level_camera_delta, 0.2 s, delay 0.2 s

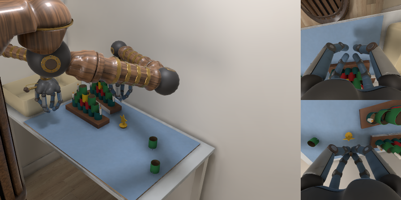R -107 806 1401, 4 100 7, 13 -7 99, 9, tips 0 -14 178, 14 0 178, 0 14 178, -14 -1 178. L -489 884 1367, 0 100 0, -100 0 6, 26, tips 0 23 179, 23 0 179, 0 -22 178, -22 0 179. Base. Camera 1021, 3 50 86, 100 -7 0

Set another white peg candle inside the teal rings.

R408488529500485500491t500503499i494500497m500495498r506500497 L500501499t500500500i500500500m500500500r500500500 B500500500
